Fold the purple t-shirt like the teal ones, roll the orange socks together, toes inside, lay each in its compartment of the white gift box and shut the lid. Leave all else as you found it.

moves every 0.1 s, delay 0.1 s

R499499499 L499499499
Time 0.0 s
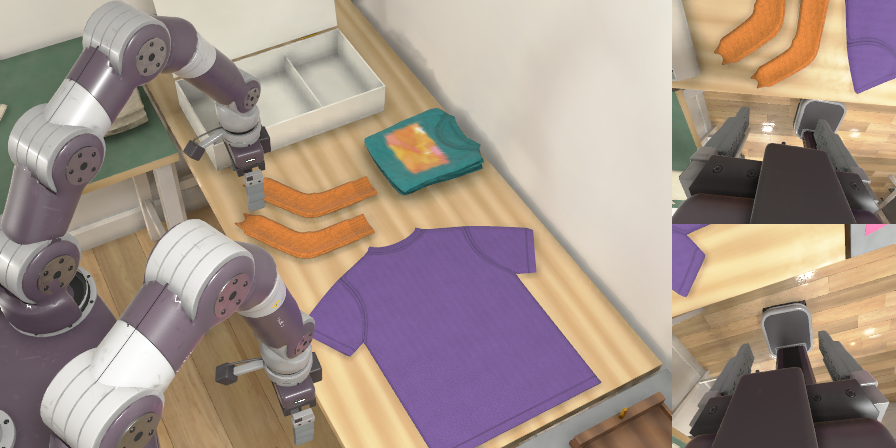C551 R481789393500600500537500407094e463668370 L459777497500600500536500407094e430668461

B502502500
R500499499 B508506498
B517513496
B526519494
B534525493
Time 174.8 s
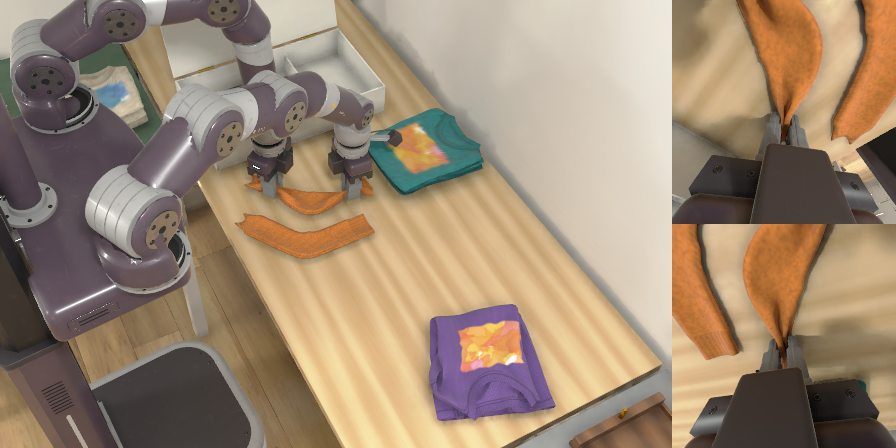C551 R506823534500600500459500591014e473722491 L466823534500600500451500413014e450698531

R499500499
R499500499500500500493 L500500499500500500493
R499500499500500500493 L500500499500500500493
hold
hold
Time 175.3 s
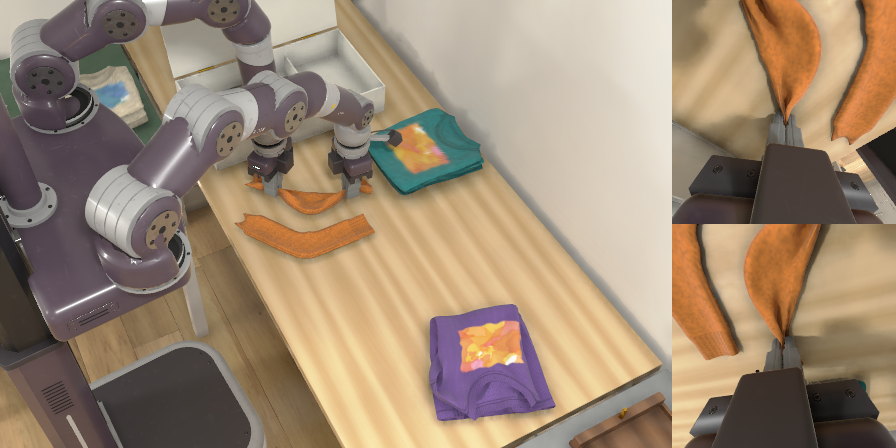C551 R505823534500600500459500591006e473722491 L466823534500600500451500413005e451698531

hold
R500500499500500500490
hold
hold
R499500499
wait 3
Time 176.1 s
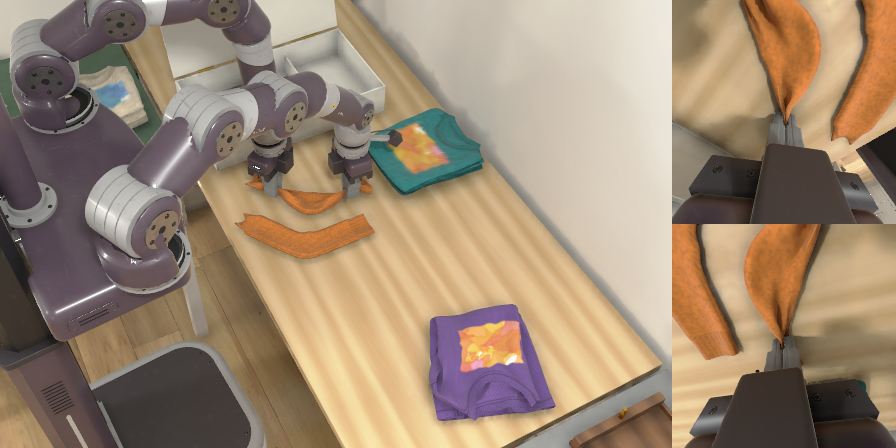C551 R506823534500600500459500591005e473722491 L466823534500600500451500413005e451698531

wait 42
R499498499 L499498499
R499495498 L499495499
R499492498 L499491498
R500489497 L499489498
R500485497 L499487497
R499484496 L499485497
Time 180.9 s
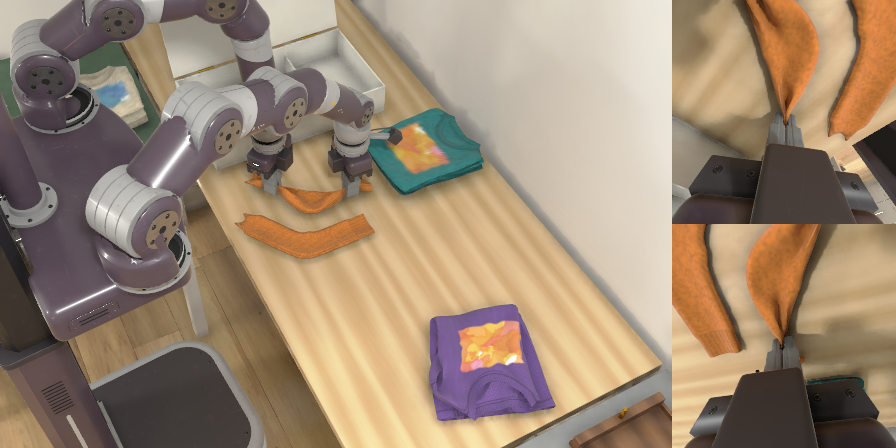C551 R506820533500600500459500591005e473719491 L466820533500600500451500413005e450695530

R499484496 L500485496
R499486496 L499486496
R499487496 L499488495
R499490495 L499490495
R499492493 L499492493
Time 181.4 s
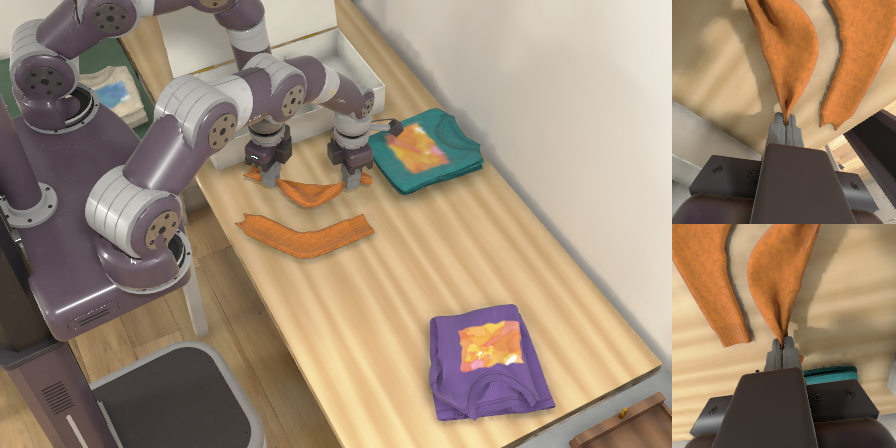C551 R505813532500600500459500591005e472711489 L465813532500600500451500413005e448688528

R498493490 L499493490
R498493487 L498494487
R498495484 L498495485
R498496483 L498495483
R497496483 L498496483
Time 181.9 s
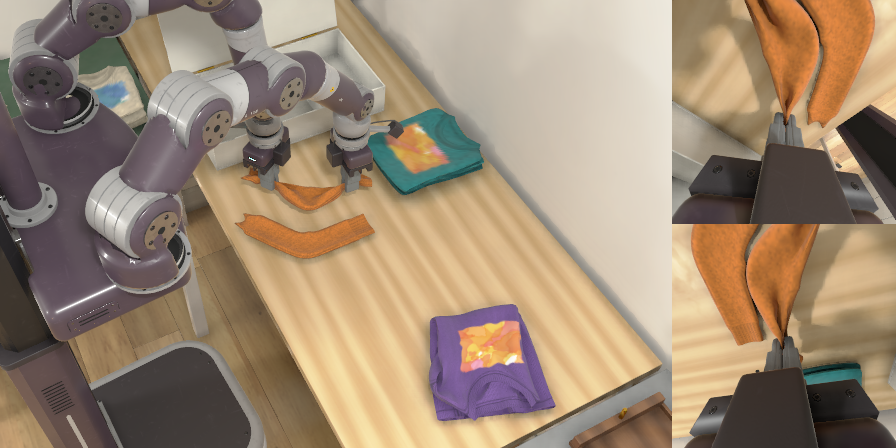C551 R505810526500600500459500591005e472705486 L465810526500600500451500413005e447685524

R497496484 L498497484
R497498485 L497498485
R498500486 L498500486
R499501487 L498501487
R498503486 L499503487
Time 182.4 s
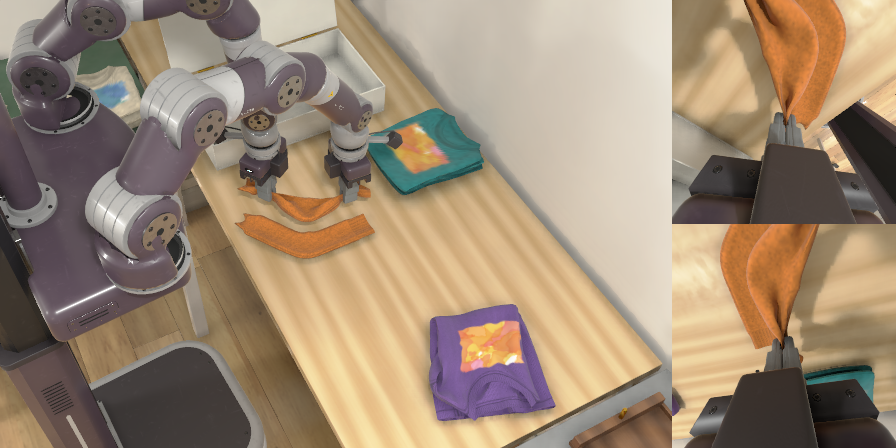C551 R504809517500600500459500591005e473701482 L464809517500600500451500413005e447684516

R498504488 L498504487
R497505488 L498506488
R498505488 L498506489
R499505490 L498506490
R498505491 L499505491
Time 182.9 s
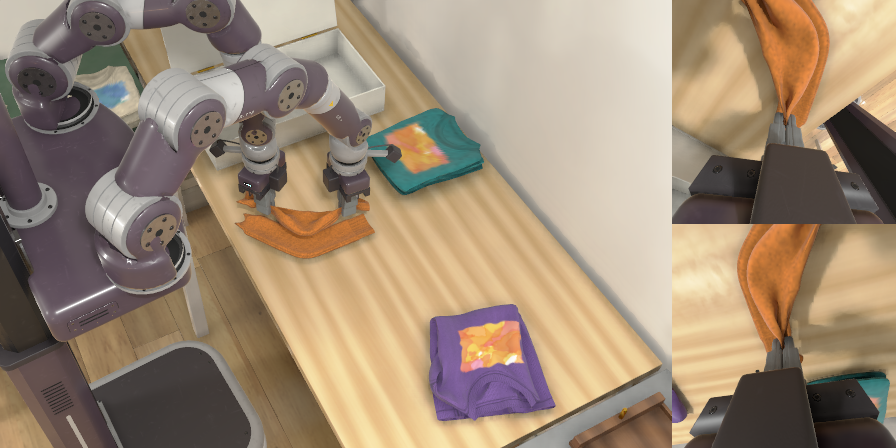C551 R504812512500600500459500591005e473700480 L464812512500600500451500413005e448687512

R498504494 L499503494
R499502496 L499502496
hold
L499500499
hold
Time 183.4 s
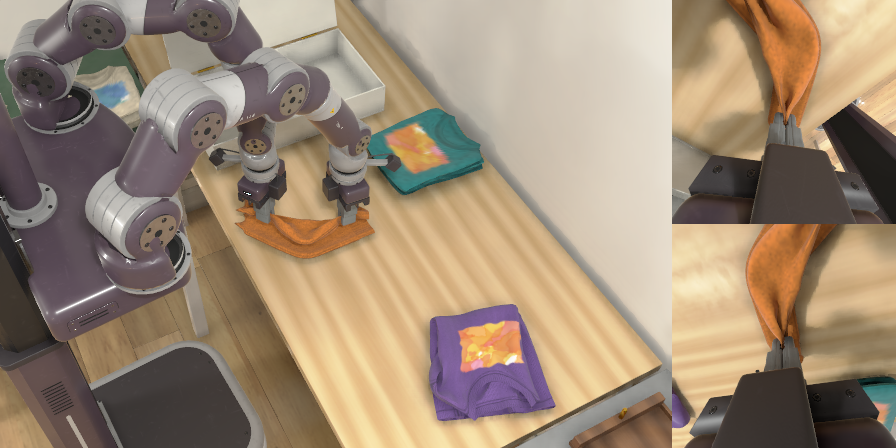C551 R503814509500600500459500591005e474701479 L463814509500600500451500413005e449688510

hold
R499500500 L499500500
R499502499 L499502500
R499504499 L499504499
R500505500 L499505499
R500506500 L499506499
R499507499 L498507500
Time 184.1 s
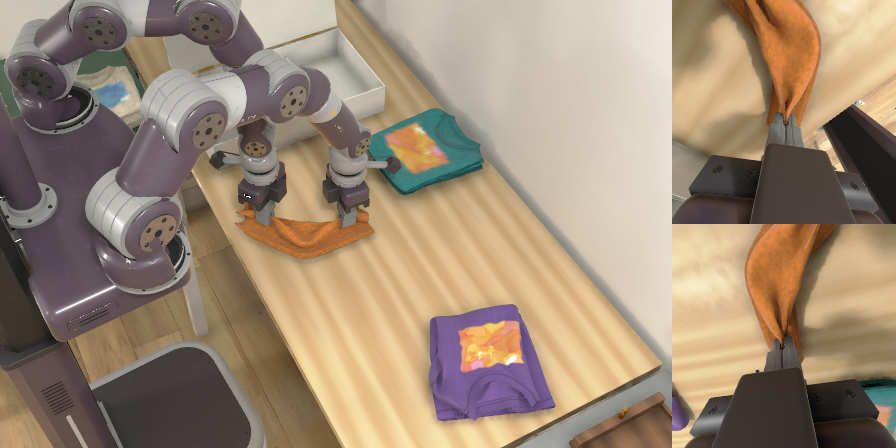C551 R503816509500600500459500591005e474703479 L463816508500600500451500413005e450691509

R499507499 L498507500
R500507500 L499507499
R500506500 L499506499
R500505500 L499505499
R499504499 L499504500
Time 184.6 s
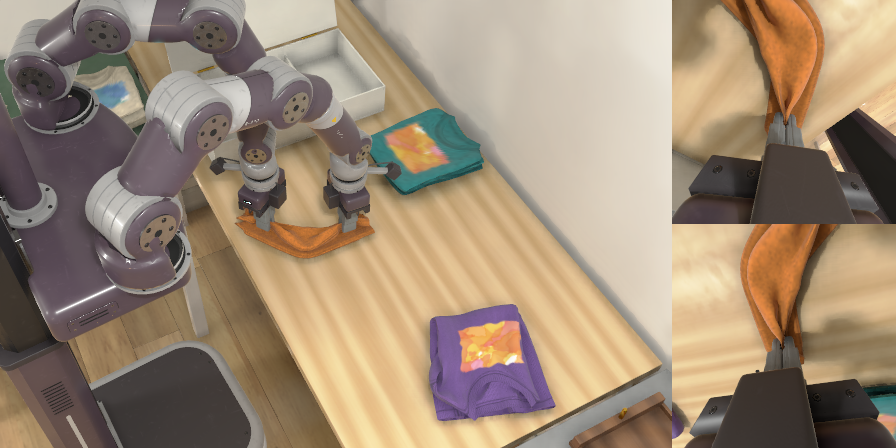C551 R504820509500600500459500591005e475706480 L463820508500600500451500413005e451694509

R499502499 L500502500
R499500500
L499500500
hold
hold
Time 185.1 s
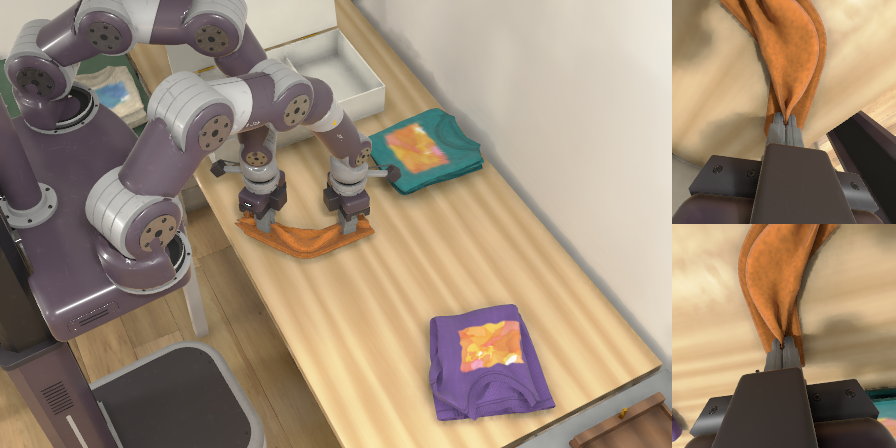C551 R504821508500600500459500591005e475707480 L463821508500600500451500413005e451695509

R499499500500500500510 L499499499500500500510
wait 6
L499499500
hold
hold
hold
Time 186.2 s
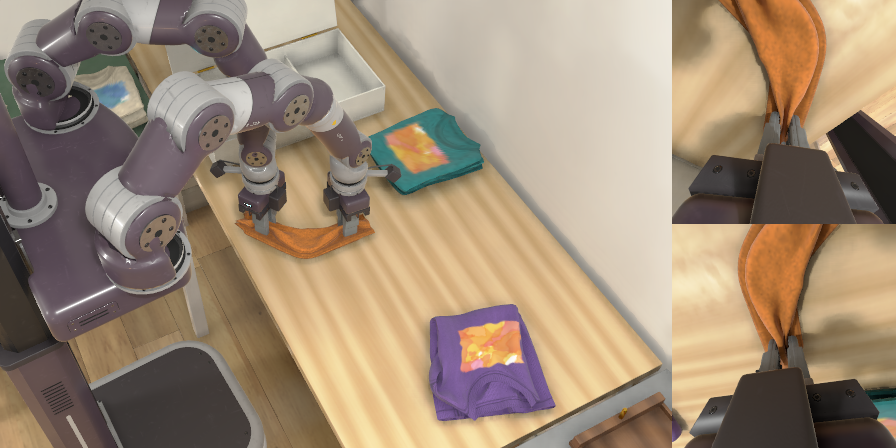C551 R504821508500600500459500591015e475707480 L463821508500600500451500413015e451695509

hold
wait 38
R499499499500500499515 L499499500500500500515
hold
R499498500500500500500
hold
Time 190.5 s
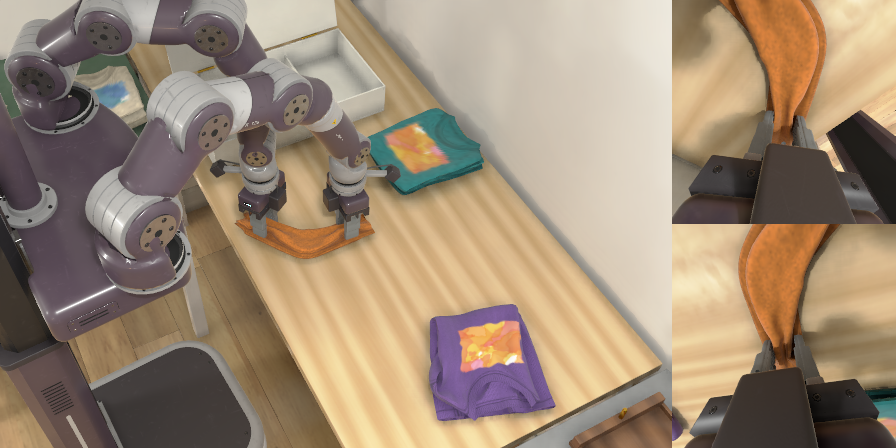C551 R504821508500600500459500591030e475707480 L463821508500600500451499413030e451695509

R499499500500500500516 L500499500500500499516
hold
R499499500500500500516 L499498500500500500516
hold
R500498500500500500514 L499498500500500500514
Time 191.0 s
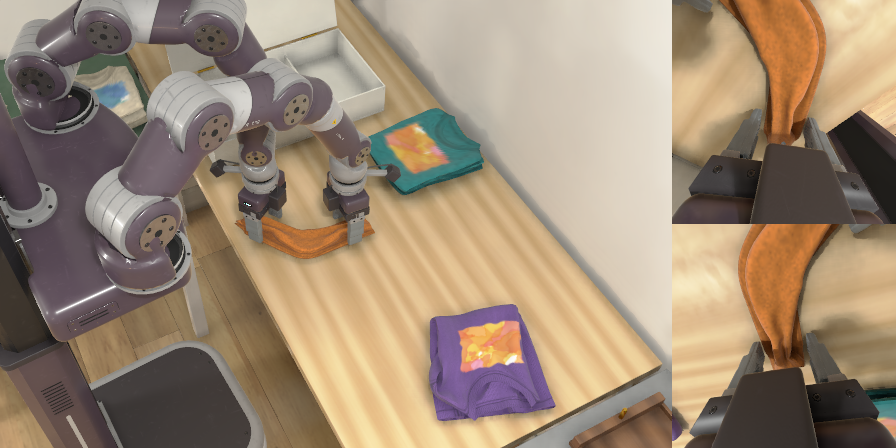C551 R504821509500600500459500591062e475707480 L463821508500600500451500413062e451695509

R499496499 L499497500
R499493499 L499494500
R499490500 L499490499
R499487500 L499487499
R499484500 L499484500
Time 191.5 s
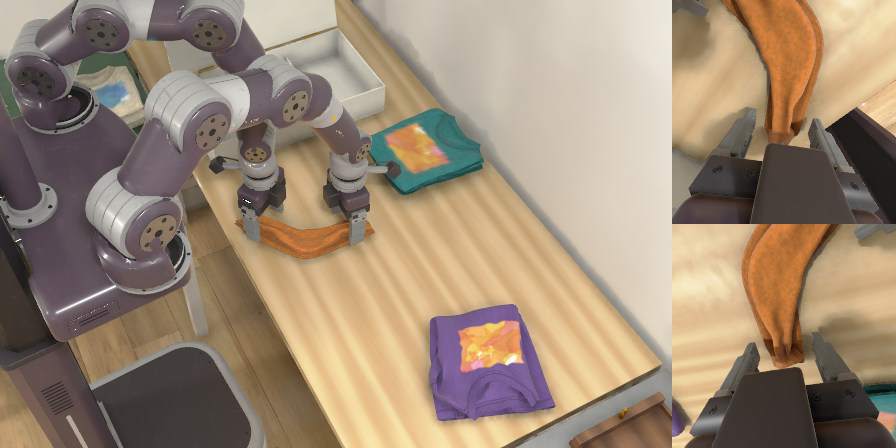C551 R504817508500600500459500591076e475703479 L463817508500600500451500413076e450691509

R499484500 L499484500
R499485500 L500486500
R499488500 L499489500
R499493499 L500492500
R500496500 L499496500
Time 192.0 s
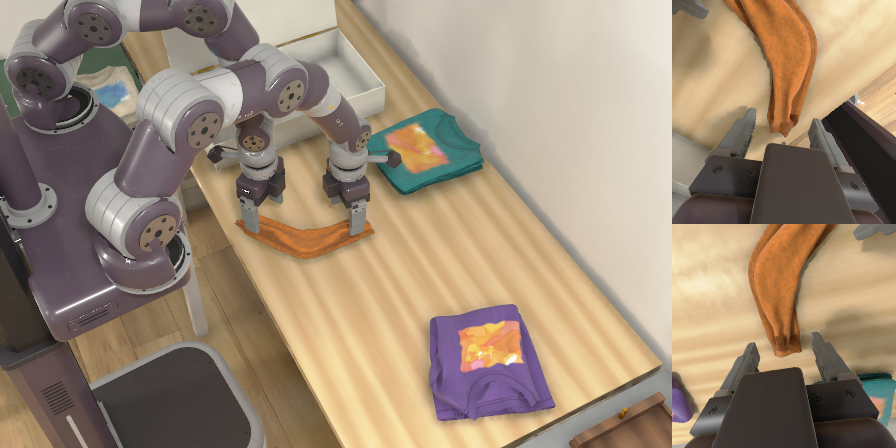C551 R503811508500600500459500591076e474699478 L463811508500600500451500413076e448686509

hold
hold
R499499500
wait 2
R500498499501500499500
R502496498502501498500
R505494496503501497500
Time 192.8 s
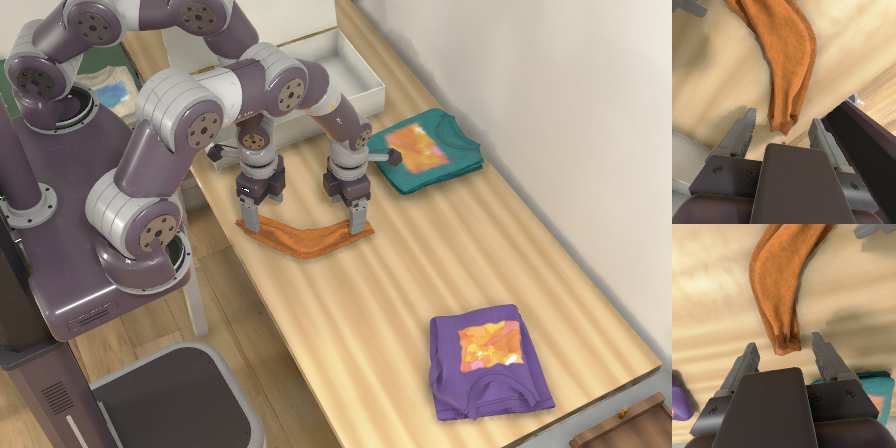C551 R504810508501600501459499591076e473697478 L463810508500600500451500413076e447685509

R508492495504502496497 L500499499
R509491493505502494497
R511489492506503493500 L500499499501500500503
R513487491507503492500
R514487491507503492500 L500499499
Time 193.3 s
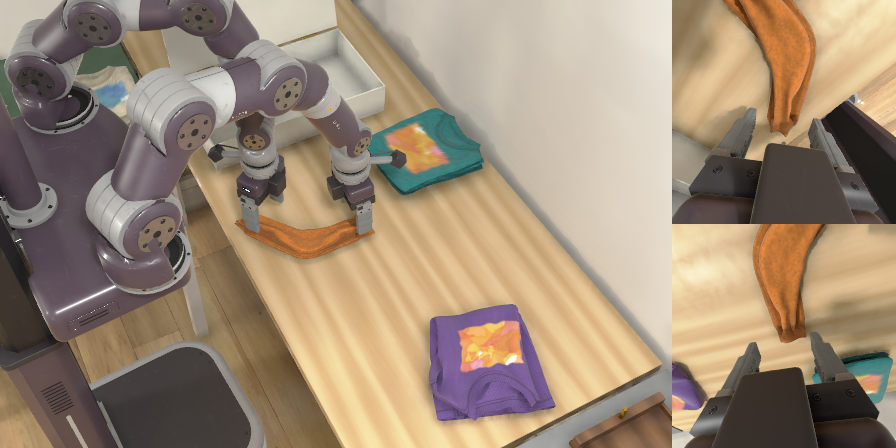C551 R509806505510599510463495593073e473691472 L463810508500600500451500413079e448685509

R514487490507503491500
R514486490507503490497 L501499499
R513486490507503489500 L501500499
R513488490507503489500e492496485 L502500498500500500503e502501500
R512489491506503490500 L504500496500499500500
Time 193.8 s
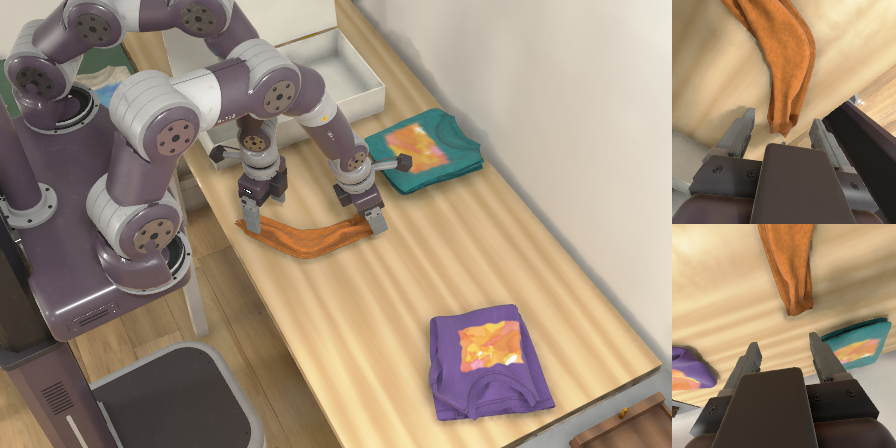C551 R516799500526594521466489593070e471687466 L464810507500600500451500413079e448685509

R510490493506502491500 L506500495
R508491494506501491500 L507501494500499499500
R508492495506501490500 L508501494
R507493495506501490500 L508501493500498500500
R507492495507501489500 L508502493500498500504
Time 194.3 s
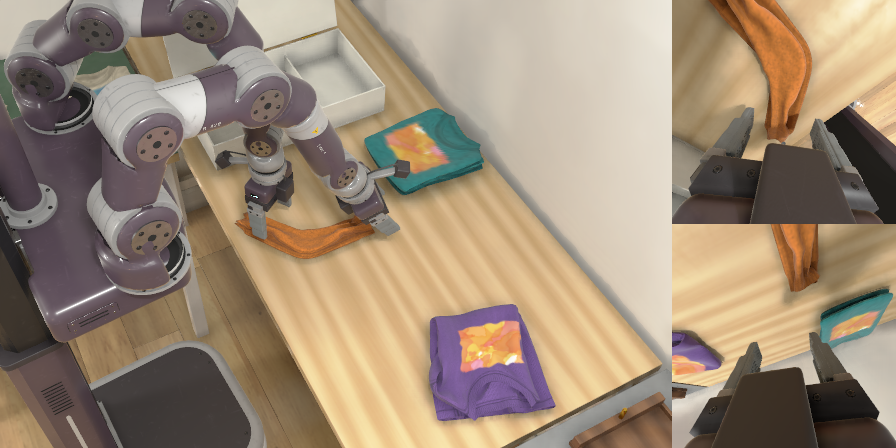C551 R522794497545584531467484593070e468686459 L468811504500600500452500412082e449687506

R507491495507501488500 L508502493
R506492495506501488500 L508502494499499500500
R507492495507502487500 L507502495
R506492495507502487500 L506502496500499499500
R506491495507501487500 L503502496
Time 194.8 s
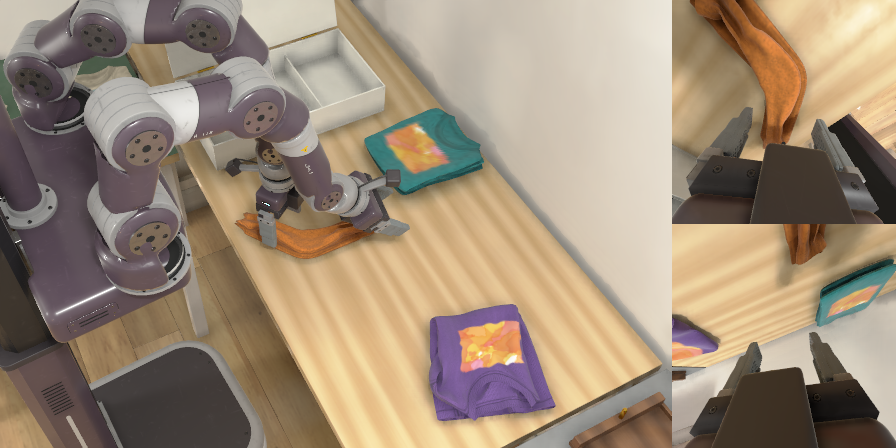C551 R526791494560570539465480591070e467688457 L472812501499600500454500411086e450689505

R506491496507501486500e505510499 L502502497500499500500
R506491496507501486500e508512502 L501503499
R506492496506501486500e508514502 L500504500
R505493495506501486500e507516501 L499505500e501503500
R504492495506501486500e509516502 L499505500
